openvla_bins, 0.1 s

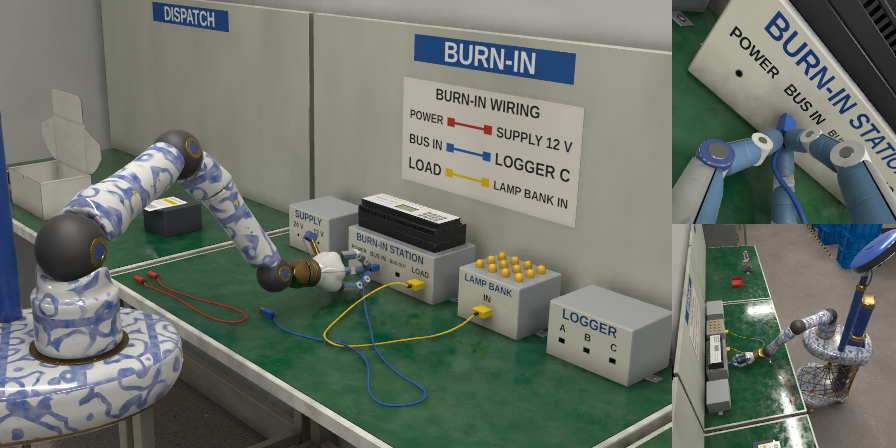R 61 103 2083, 74 0 67, 67 -4 -74, 3, tips 0 -10 147, 8 4 147, -9 5 148. Base. Camera 1572, 0 -95 -30

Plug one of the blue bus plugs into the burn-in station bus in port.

128 128 128 128 128 128 8 128 134 124 120 123 121 136 123 121 128 128 128
